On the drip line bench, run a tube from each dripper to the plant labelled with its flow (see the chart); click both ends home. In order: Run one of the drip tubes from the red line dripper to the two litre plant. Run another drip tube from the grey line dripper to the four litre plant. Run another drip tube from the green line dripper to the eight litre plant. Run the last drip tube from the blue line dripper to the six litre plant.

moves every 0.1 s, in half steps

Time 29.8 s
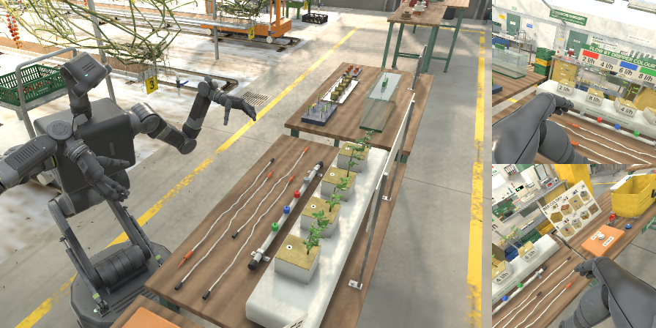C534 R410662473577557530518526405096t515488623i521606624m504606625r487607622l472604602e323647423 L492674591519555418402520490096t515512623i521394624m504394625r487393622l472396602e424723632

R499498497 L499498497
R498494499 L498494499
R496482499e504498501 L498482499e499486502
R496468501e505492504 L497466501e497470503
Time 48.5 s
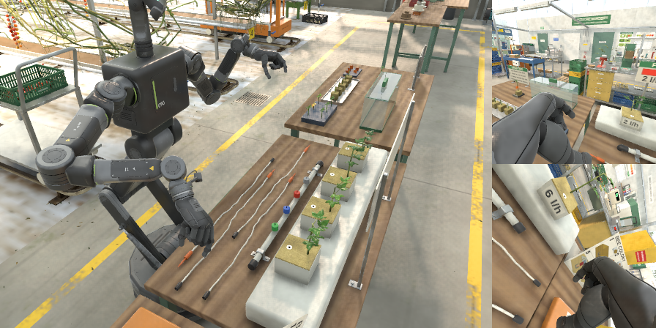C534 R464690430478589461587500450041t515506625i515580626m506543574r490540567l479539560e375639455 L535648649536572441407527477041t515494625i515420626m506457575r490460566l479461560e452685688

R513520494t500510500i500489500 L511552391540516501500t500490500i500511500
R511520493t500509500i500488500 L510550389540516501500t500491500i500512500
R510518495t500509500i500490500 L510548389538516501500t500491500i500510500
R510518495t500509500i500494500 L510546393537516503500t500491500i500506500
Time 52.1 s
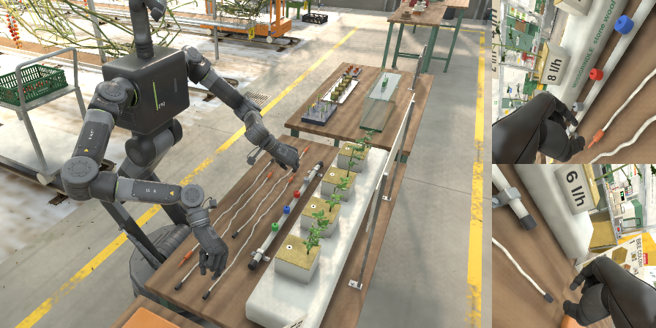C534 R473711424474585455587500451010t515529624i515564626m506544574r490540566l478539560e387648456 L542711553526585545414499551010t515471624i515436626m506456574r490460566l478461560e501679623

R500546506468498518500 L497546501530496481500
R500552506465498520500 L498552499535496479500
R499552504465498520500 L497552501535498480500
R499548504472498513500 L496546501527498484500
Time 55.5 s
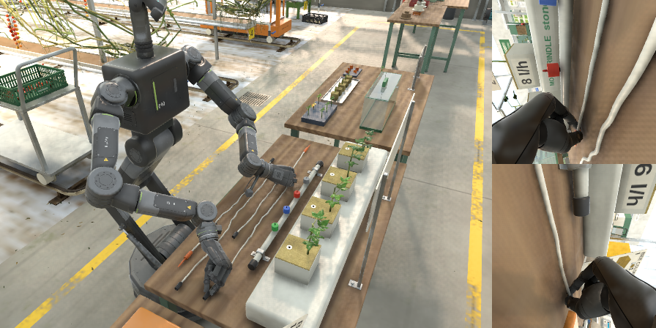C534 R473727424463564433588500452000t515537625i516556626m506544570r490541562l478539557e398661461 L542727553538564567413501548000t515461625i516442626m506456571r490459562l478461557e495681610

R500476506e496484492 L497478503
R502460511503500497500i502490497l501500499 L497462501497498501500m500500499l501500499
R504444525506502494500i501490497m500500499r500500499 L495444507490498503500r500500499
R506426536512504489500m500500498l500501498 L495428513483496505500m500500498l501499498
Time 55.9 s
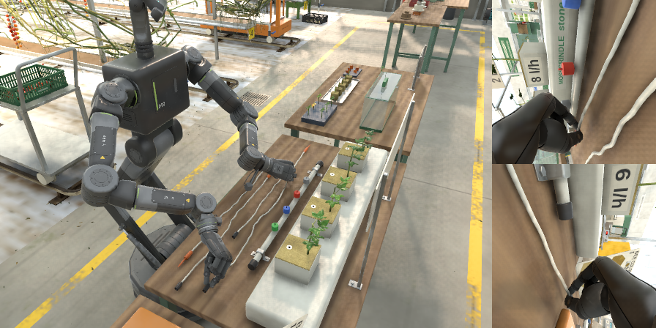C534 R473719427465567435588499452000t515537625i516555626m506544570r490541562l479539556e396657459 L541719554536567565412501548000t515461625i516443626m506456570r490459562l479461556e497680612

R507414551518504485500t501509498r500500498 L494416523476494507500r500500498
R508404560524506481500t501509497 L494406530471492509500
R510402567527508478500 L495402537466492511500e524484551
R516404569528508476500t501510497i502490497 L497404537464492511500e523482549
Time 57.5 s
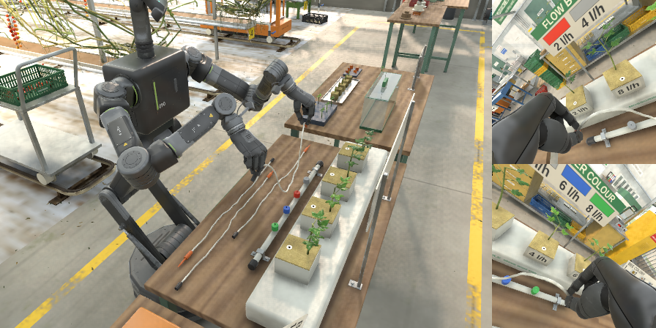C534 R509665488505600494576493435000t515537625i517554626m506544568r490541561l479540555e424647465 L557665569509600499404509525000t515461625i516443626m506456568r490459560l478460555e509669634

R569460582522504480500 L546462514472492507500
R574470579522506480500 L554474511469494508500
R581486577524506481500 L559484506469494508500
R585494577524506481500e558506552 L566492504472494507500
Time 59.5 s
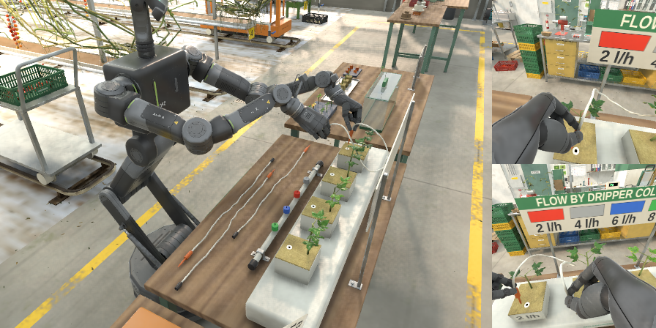C534 R570661541550577541564500423000t515537625i517554626m506544569r490541561l479540555e461645506 L602673569495577436400499506000t515461625i516443626m506456569r490459561l479460555e511664628

hold
hold
L496498499
hold
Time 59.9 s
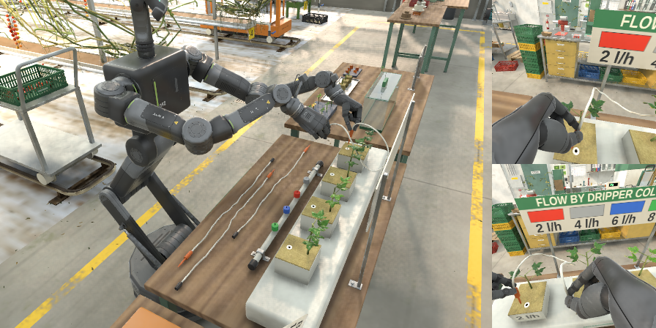C534 R570661541550577541564500423000t515537625i517554626m506544568r490541561l479540555e461645506 L602673569496577436400499506000t515461625i516443626m506456569r490459561l479460555e511664628

R494498498
hold
R495498496
hold
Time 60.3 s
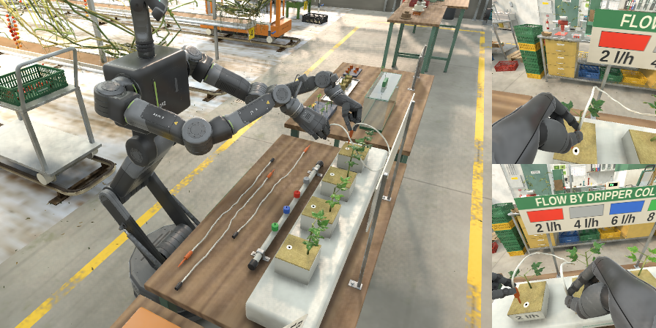C534 R570661541550577541564500423000t515537625i517554626m506544568r490541561l479540555e461645506 L602673569496577436400499506000t515461625i516443626m506456569r490459561l479460555e511664628

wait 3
L495498496
L494502492
L492506487
L492510487
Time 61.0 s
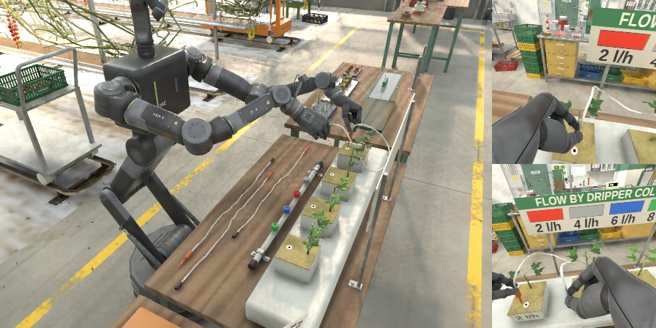C534 R570661541550577541564500423000t515537625i517554626m506544568r490541561l479540555e461645506 L602674568496577436400499506000t515461625i516443626m506456569r490459561l479460555e511665627

L493512489
L496512494
L497512497
L496508499
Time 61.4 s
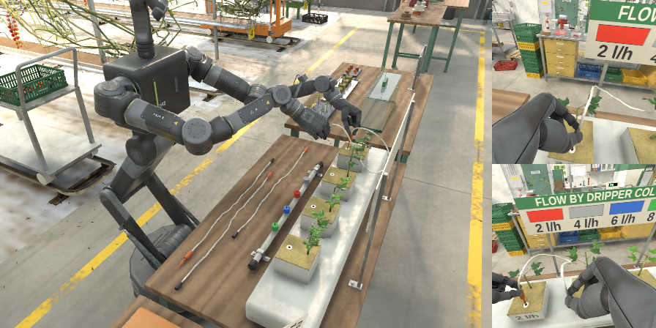C534 R570661541550577541564500423000t515537625i517554626m506544568r490541561l479540555e461645506 L601677566496577436400499506000t515461625i516443626m506456569r490459561l479460555e510666626

hold
L496498499
hold
hold
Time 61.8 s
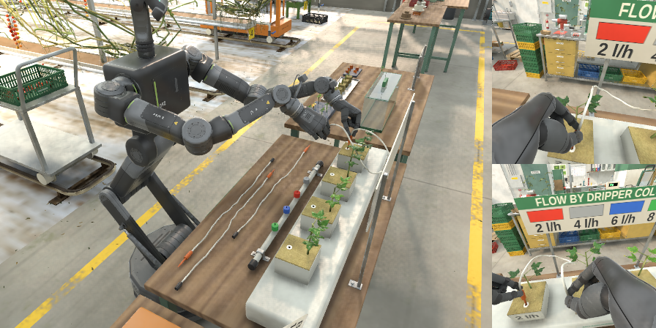C534 R570661541550577541564500423000t515537625i517554626m506544568r490541561l479540555e461645506 L601677566496577436400499506000t515461625i516443626m506456569r490459561l479460555e510666626

hold
hold
L495494496
hold
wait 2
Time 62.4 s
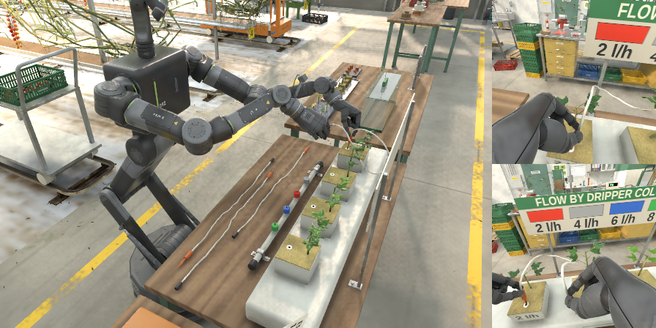C534 R570661541550577541564500423000t515537625i517554626m506544568r490541561l479540555e461645506 L601677566496577436400499506000t515461625i516443626m506456569r490459561l479460555e510666626

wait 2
L495500502
L496502505
L495506509
L495510513
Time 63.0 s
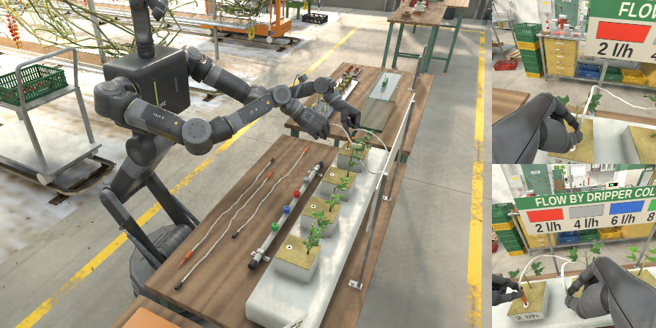C534 R570661541550577541564500423000t515537625i517554626m506544568r490541561l479540555e461645506 L601678567496577436400499506000t515461625i516443626m506456569r490459561l479460555e509667627

L495514513
L497516509
L496518505
L495520502
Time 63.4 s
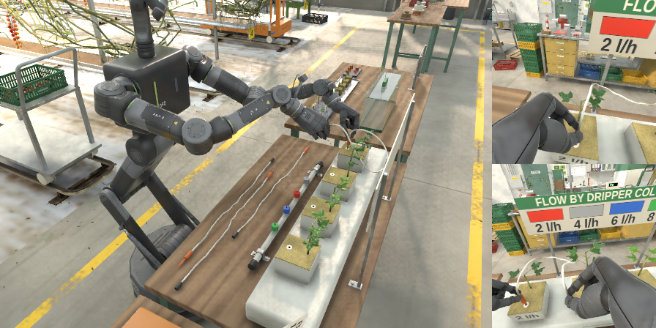C534 R570661541550577541564500423000t515537625i517554626m506544568r490541561l479540555e461645506 L601681569496577436400500506000t515461625i516443626m506456568r490459561l479460555e508669628

L495528502
L496532501
L496540501
L496548501m500500501l500500501
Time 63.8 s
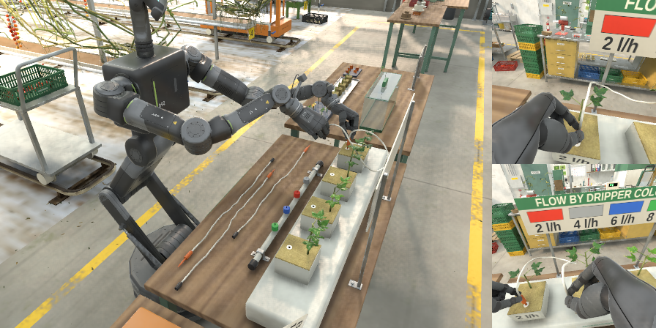C534 R570661541550577541564500423000t515537625i517554626m506544568r490541561l479540555e461645506 L601682569497576435400501505000t518461625i517444626m506456568r490459561l479460555e508670629

L496552501r500500501
L494554498504500506500
L495536496
hold
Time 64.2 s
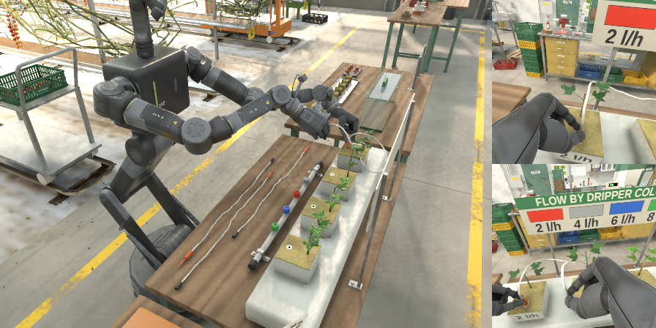C534 R570661541550577541564500423000t515537625i517554626m506544568r490541561l479540555e461645506 L601687570497576435400500505000t520462625i517444626m506456569r490459562l478460556e507671629

hold
hold
hold
hold
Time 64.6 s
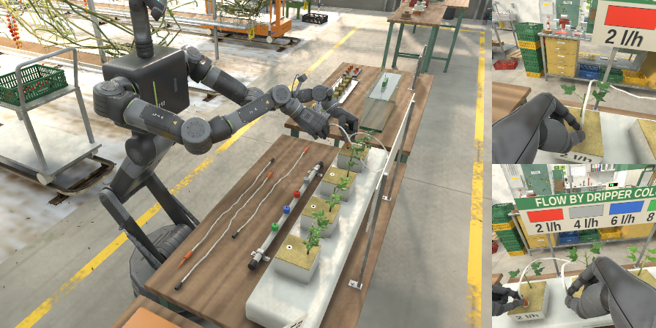C534 R570661541550577541564500423000t515537625i517554626m506544568r490541561l479540555e461645506 L601687570497576435400501505000t520462625i517444626m506456569r490459562l478460556e507671629

L493516495
L493506495
L493498495
L493492495
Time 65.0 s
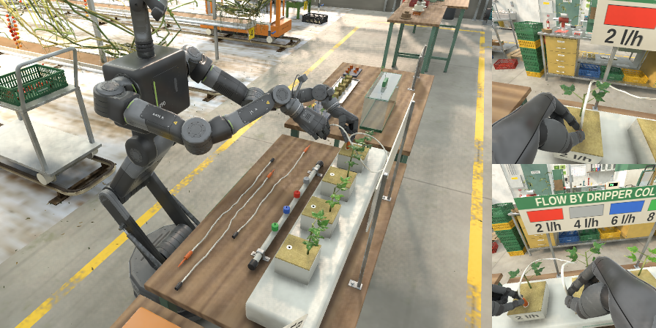C534 R570661541549577541564500423000t515537625i517554626m506544568r490541561l479540555e461645506 L601686570496576435400500505000t518462625i516444626m506456569r490459562l478460556e507671629

L493490495
Lm500500501
hold
Lm500500499
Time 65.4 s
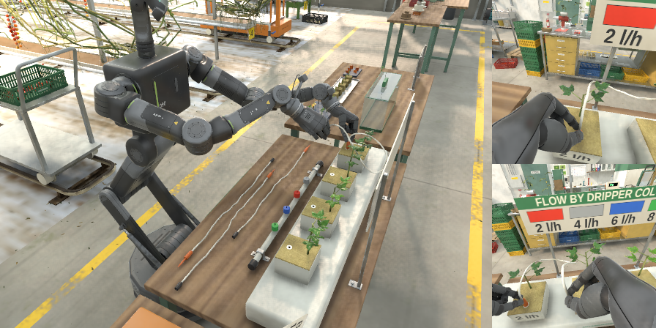C534 R570661541550577541564500423000t515537625i517554626m506544568r490541561l479540555e461645506 L601686569496577436400499505000t516461625i516444626m506456570r490459562l478460556e507671629

L496496499r500500499l501500499
R491500497 Lt500493498i501507498m500500499l501500500
R482504491501502498500 Lt499500499i500501499m500500502r500500501l500500501
R465510479503506497500 Lt499508499i499494499m500501504r500500503
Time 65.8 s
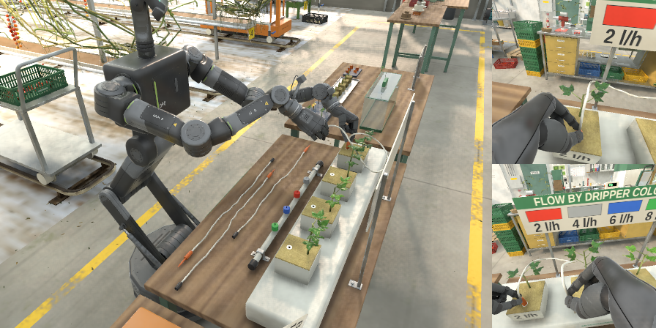C534 R568662540550576540563500422000t515537625i517554626m506544568r490541561l479540555e460646504 L601686569496577436400499505000t515461625i516444626m506456570r490459562l478460556e507671629

R449518465503510497500 Lt499510499i499491499m500500505r500499503l500500502
R431528454506514496500e455544442 L497494503t500510500i499491500m500500503r500500502
R421538448506516496500r500501500e444550438 L499490510i499495500r500500502l500500502
R422554451504514495500e439556444 L500480519t500502500
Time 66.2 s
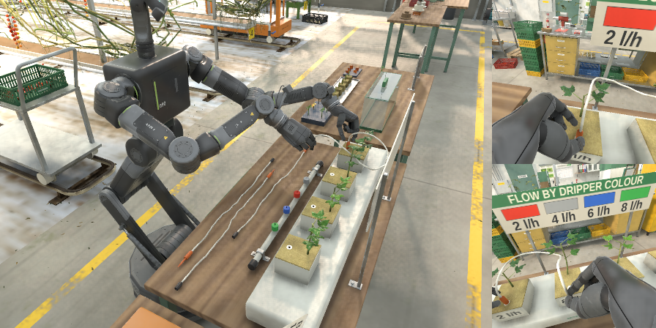C534 R555668530557573538555501417000t515537625i517554626m506544568r490541561l479540555e451655494 L601685570496577436400499505011t515471624i515435625m507456574r490459565l478460558e507671629

R436570460503510497500m500500501e442556460 L499468527
R454588473503506499500r500500501l500500501e449556477 L499452534r500501501l501501501
R472602484503504499500e457554491 L498434535
R482604490e465548502 L487426531503498499500
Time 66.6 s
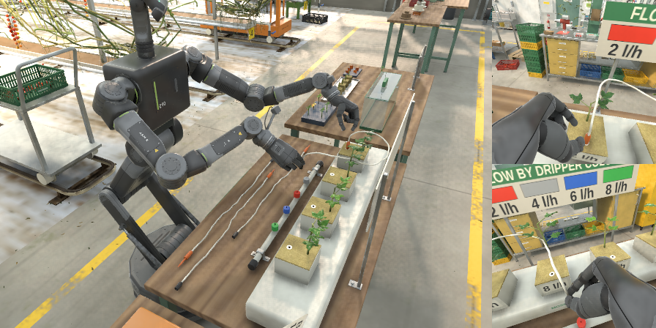C534 R548686526559572537552501414000t515537625i517554626m506544569r490541561l478540556e441666488 L601675577496577436400499505010t515471624i515435625m507456574r490460566l479461559e509668632

R487598493r500500499e472542507 L468426525506494500500
R491580495m500500499l501500499 L440438515513488500500
R492564497 L413458505519482500500
R497544497 L401476499521480501500e477532524
